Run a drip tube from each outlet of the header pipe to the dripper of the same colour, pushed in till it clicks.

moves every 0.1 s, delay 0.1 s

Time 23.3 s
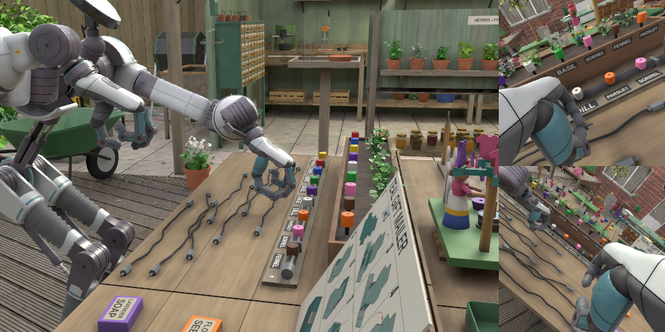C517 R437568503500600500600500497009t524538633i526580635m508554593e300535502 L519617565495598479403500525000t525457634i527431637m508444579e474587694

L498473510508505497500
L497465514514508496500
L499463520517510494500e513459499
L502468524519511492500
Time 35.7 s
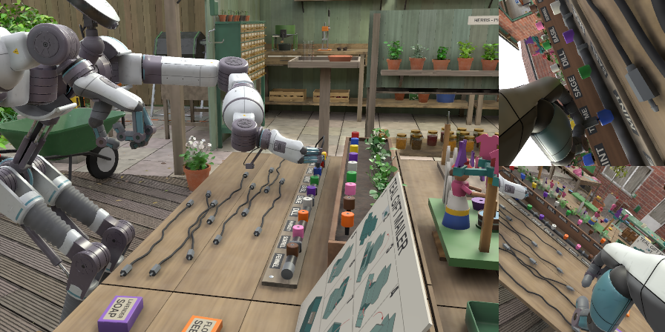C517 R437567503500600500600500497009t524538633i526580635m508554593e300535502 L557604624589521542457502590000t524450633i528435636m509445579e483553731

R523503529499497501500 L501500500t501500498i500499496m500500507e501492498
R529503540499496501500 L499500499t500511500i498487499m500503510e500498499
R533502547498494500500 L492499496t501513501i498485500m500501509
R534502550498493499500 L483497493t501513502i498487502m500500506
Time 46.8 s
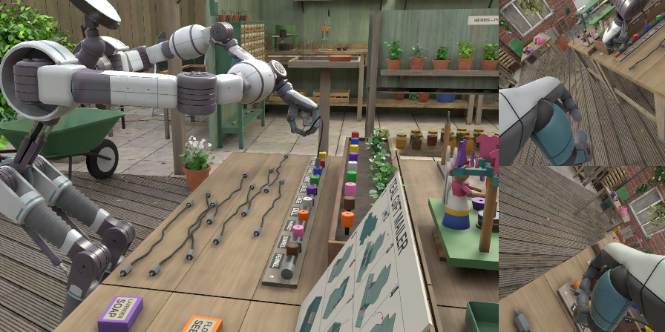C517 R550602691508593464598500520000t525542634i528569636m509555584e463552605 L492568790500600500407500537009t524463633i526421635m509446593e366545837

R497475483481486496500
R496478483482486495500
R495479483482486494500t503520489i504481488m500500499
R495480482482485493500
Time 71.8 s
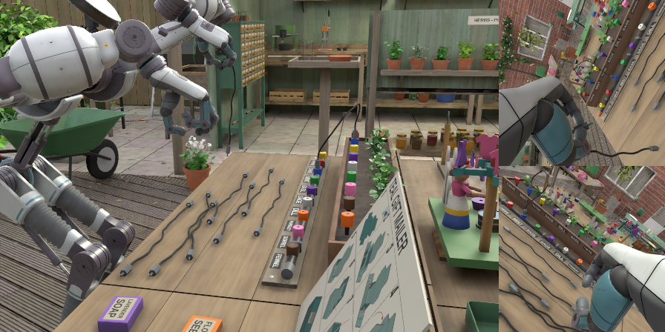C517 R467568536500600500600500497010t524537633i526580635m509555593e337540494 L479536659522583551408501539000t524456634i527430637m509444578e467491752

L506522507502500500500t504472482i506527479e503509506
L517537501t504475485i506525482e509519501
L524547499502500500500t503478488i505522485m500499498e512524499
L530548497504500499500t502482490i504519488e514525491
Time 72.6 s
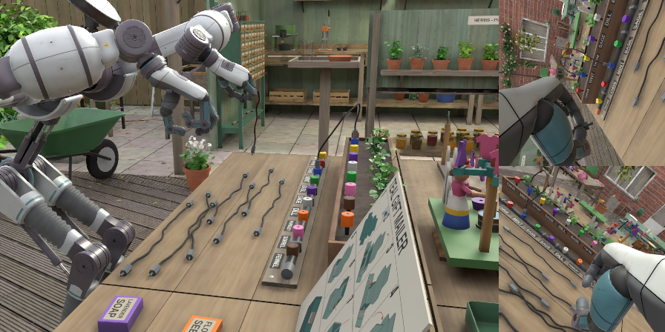C517 R467568536500600499600500497010t524537633i526580635m509555593e337540494 L500567660529571564409500542000t524457634i527430637m509444577e473503748

L541528489513513492500t505471481i507529478m500500501e506506483
L540526489512515491500e505506487
L540523488512517490500e505509490
L539522488511518489500e506516497
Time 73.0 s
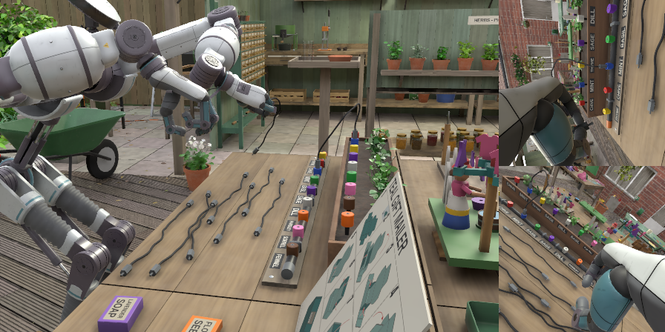C517 R467568536500600499600500497010t524537633i526580635m509555593e337540494 L519578656549554569419500559000t524457634i527430637m509444578e476506741

L539522489510518489500e505515500
L540522490509518489500e503511499
L541522490509519489500e503511502
L542525490508518489500e504515503
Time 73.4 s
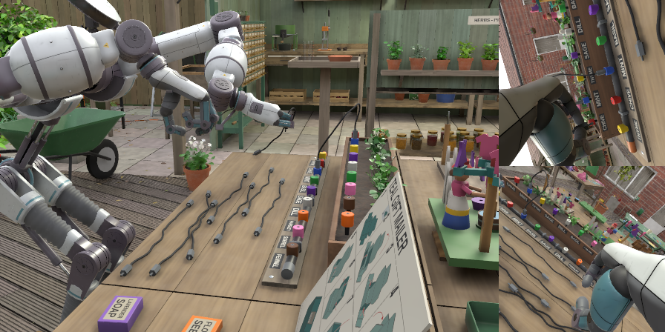C517 R467568536500600499600500497010t524537633i526580635m509555593e337540494 L534585652569537562433501575000t524457634i527431637m509444578e478510740

L542525490506518490500e504521507
Re501501500 L540530491504516492500e507538514
L539528492502513494500e505543516
L532526496501509497500e503531510
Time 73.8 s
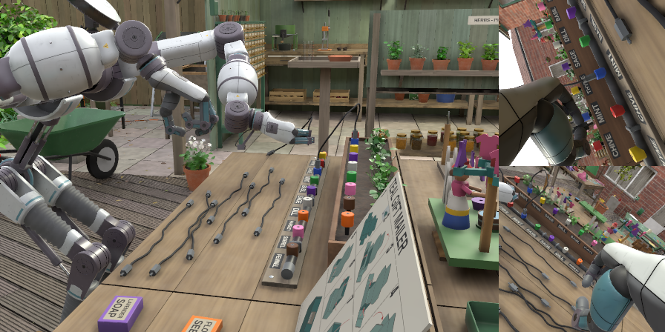C517 R468567536501600499600499497010t524537633i526580635m509555593e337539494 L555597647586521546453501588000t524457634i527431637m509444578e480525743

L522524498500505499500e502520503
L513516498e502513498
L507511498e501507500
L503506499500501500500t504472482i506527479
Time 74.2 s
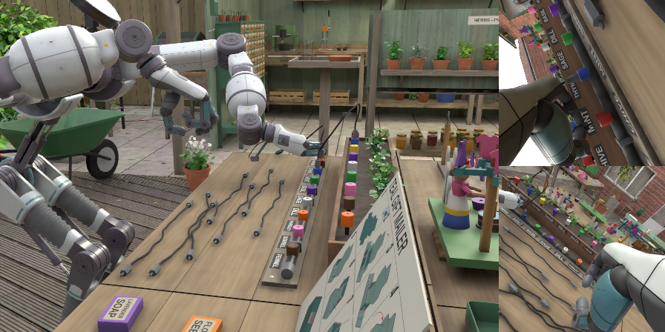C517 R467568536500600499600500497010t524537633i526580635m509555593e337539494 L561605647588520542457501590000t524457634i527431637m509444578e481531743

Lt504475485i506524482m500500499
Lt503479488i505521485m500499497
Lt502483491i504518488
Lt502486492i504515490m500500499
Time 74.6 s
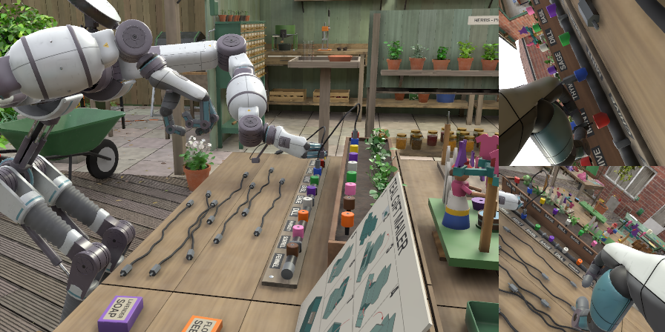C517 R467568536500600499600500497010t524537633i526580635m509555593e337540494 L562606647589520542457501590000t524457634i527431637m509443576e481532743

Lm500501502
hold
hold
hold
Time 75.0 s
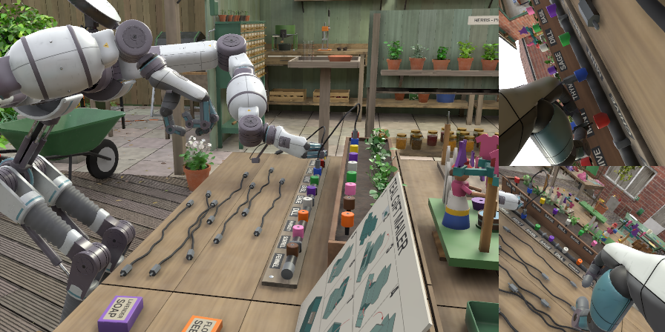C517 R467568536500600499600500497010t524537633i526580635m509555593e337540494 L562606647589520542457501590000t524457634i527431637m509444577e481532743

L500502500
L500504500
L499504500
L498503501
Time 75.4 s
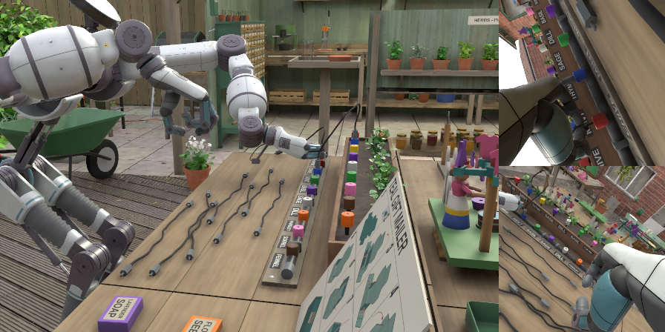C517 R467568536500600499600500497010t524537633i526580635m509555593e337540494 L562607647589520542457501590000t524457634i527431637m509444577e481533742

L497502501
L496502501t502484492i504516489m500500501
L495502500t502481490i504519487
L495502500t503478488i505522485
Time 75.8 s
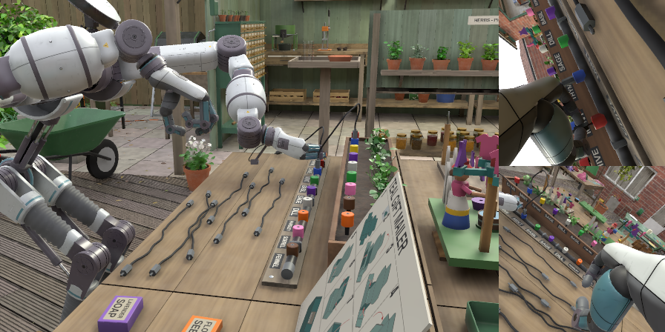C517 R467568536500600499600500497010t524537633i526580635m509555593e337540494 L560607647589520542457501590000t524457634i527431637m509444578e481534743

L497502500t502481490i504519487
Lt503478488i505522485
L500503500t503476486i505524482
L502504500t504473484i506527480
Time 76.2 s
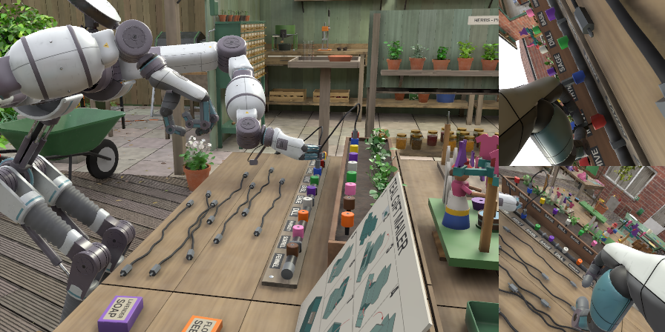C517 R467568536500600499600500497010t524537633i526580635m509555593e337540494 L560607647589520542457501590000t524457634i527430637m509444578e481534743

L502504500t504471481i507529477
L501505500
L501506500
L501507500e501501496
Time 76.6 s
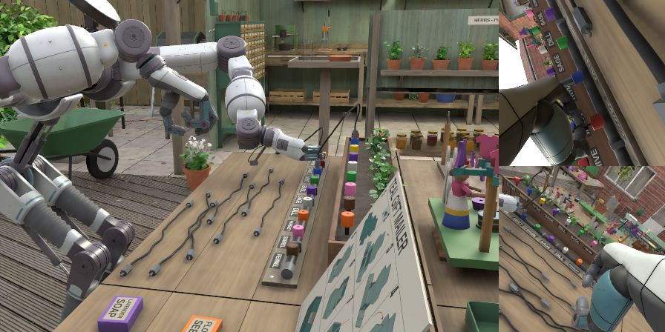C517 R467568536500600499600500497010t524537633i526580635m509555593e337540494 L560608647589520542457501590000t524457634i527430637m509444578e481535743

hold
hold
hold
hold
L501503500t502484492i503516490
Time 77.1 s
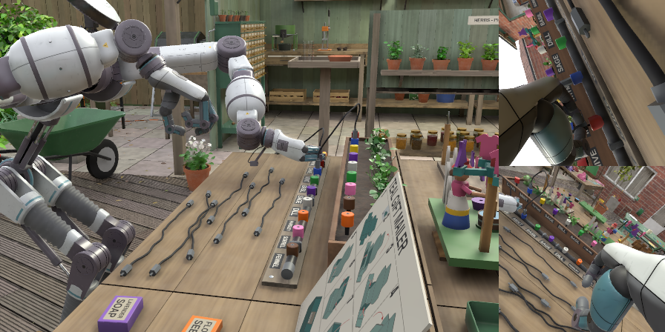C517 R467568536500600499600500497010t524537633i526580635m509555593e337540494 L560608647589520542457501590000t524457634i527430637m509444578e482534742

L500502501t500501500i500501500
L500501501i499500500
L499499501i498499500
L500492502t500501500
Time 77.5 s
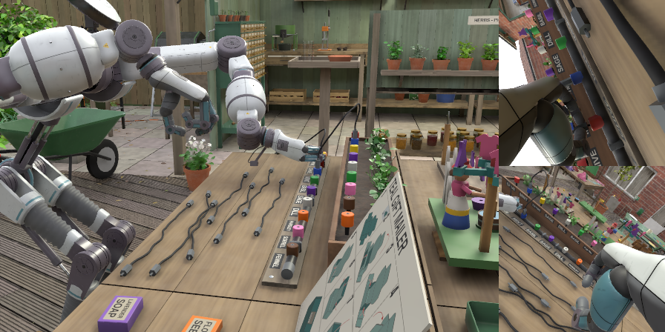C517 R467568536500600499600500497010t524537633i526580635m509555593e337540494 L560608647589520542457501590000t524458634i528430637m509444578e481534743

L501486501t500501500i499498500
L503485501501500500500t500505500i499495499m500500501
L504488502t500506499i499491498m500501506e498488503
L503494502t500503499i499494498m500500507
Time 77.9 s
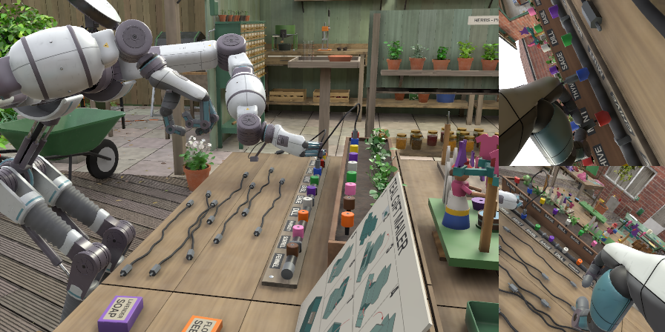C517 R467568536500600499600500497010t524537633i526580635m509555593e337540494 L561604647589520542457501590003t524459634i527427637m509444579e481532744

Li500498499m500500507
Lt500498500m500500507
L500500500t500497500i500502500m500501508
Lt500494500i500505500
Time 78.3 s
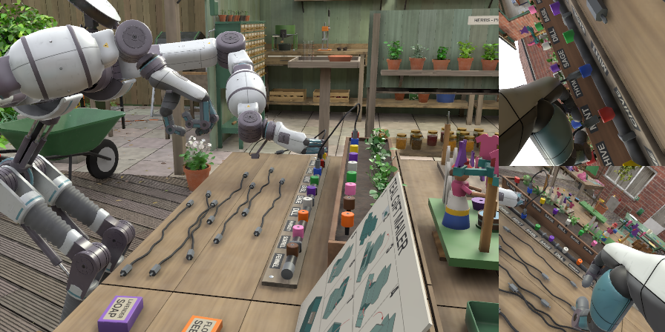C517 R467568536500600499600500497010t524537633i526580635m509555593e337539494 L561602648589520542457500590008t524462633i526422635m509445589e481530744

Lt500496500
Li501505500
Lt501498500i501505500
Lt500497500i500505500
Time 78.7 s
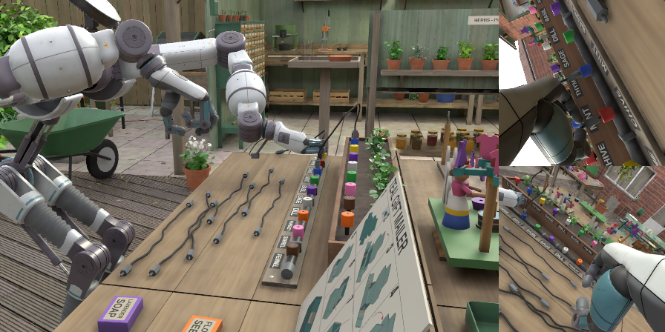C517 R467568536500600499600500497010t524537633i526580635m509555593e337539494 L561602648589520542457500590000t524457633i527427635m509446593e481530744

Lt500497500i500505500
Lt500496500i500505500
Lt500496500i500505500
Lt500495500i501505499
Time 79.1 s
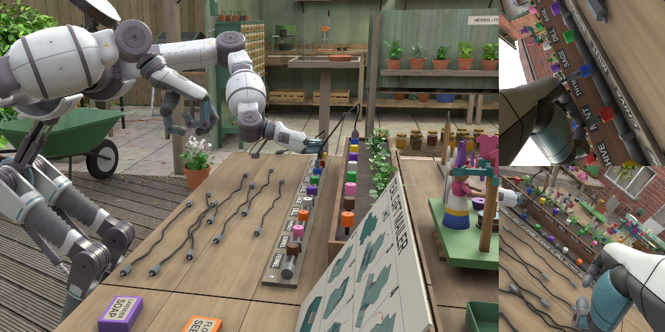C517 R467568536500600499600500497010t524537633i526580635m509555593e337539494 L561602648589520542457500590000t524455633i527433636m509446593e481530744

Lt500498499i500501499
Lt502488494i503511493m500500498
L500500500t504478486i505521485m500501496
Lt504475484i504525482
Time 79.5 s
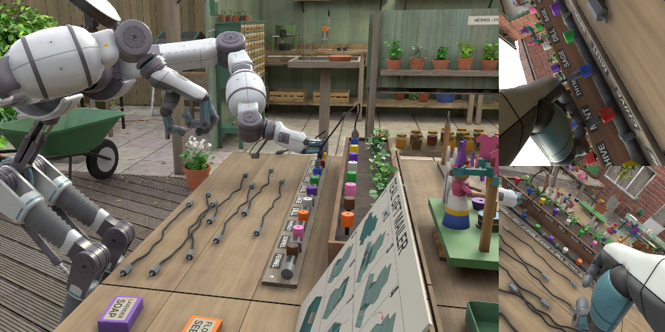C517 R467568536500600499600500497010t524537633i526580635m509555593e337539494 L561602648589520542457500590000t524453634i529434636m509445593e481530744

Lt504474483i503525481m500500496
L500503500t505473482i505526480m500500496
L501506501m500500496
L501510501m500500496
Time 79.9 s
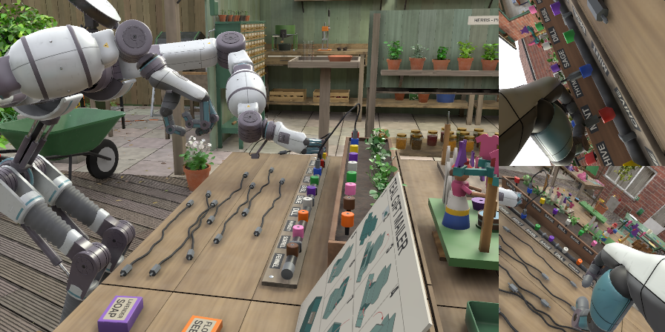C517 R467568536500600499600500497010t524537633i526580635m509555593e337539494 L561602648589520542457501590000t524450632i528436635m509446587e481530744

L501513501m500500496
L502515501m500500496
L502517502m500500496
L502516502m500499497
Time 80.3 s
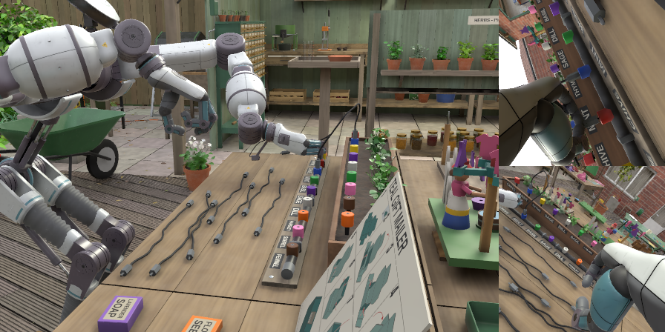C517 R467567536501600499600499497010t524537633i526580635m509555593e337539494 L562604648589520542457501590000t524450632i528436635m509446582e481532744

L502516502
Lm500498499
Lm500499499
hold
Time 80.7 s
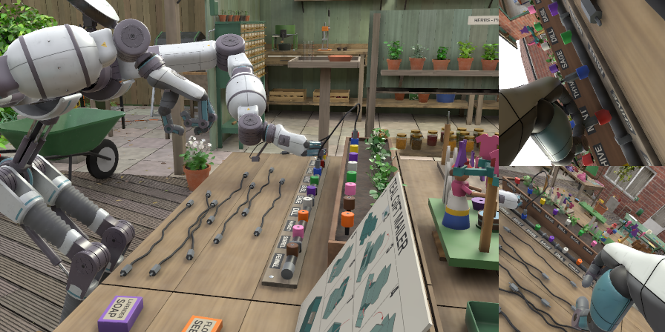C517 R467567536501600499600499497010t524537633i526580635m509555593e337539494 L562604648589520542457502590000t524450632i528436635m509445579e481533744

hold
R507502507 L501507501t505476484i506523482m500500501e500496499
R511503516500499501500 L501500500t502490493i502509492m500501506e500493498
R518503530500496501500 L501498499t501507500i499492499m500501511
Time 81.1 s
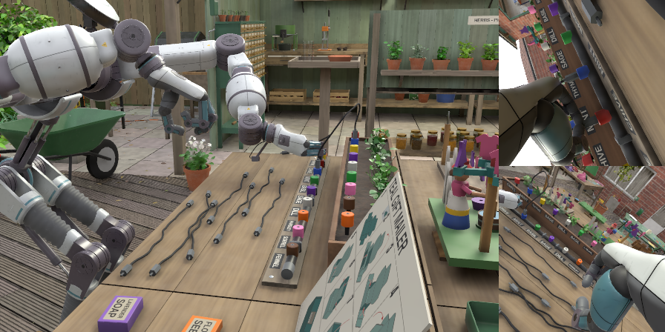C517 R467568537501600499600499497010t524537633i526580635m509555593e338539494 L561604648589521542457501590000t524450632i528436635m509444579e481532744

R522502543500494500500e536494499 L499499499t500513502i498485501m500499509
R525502552499493500500e543492500 L493498497t500514502i497484501m500500507
R526503554499492500500e549491503 L483496494t500511501i498490501m500501505
R526505555499491500500 L467492492t500503500i499498500
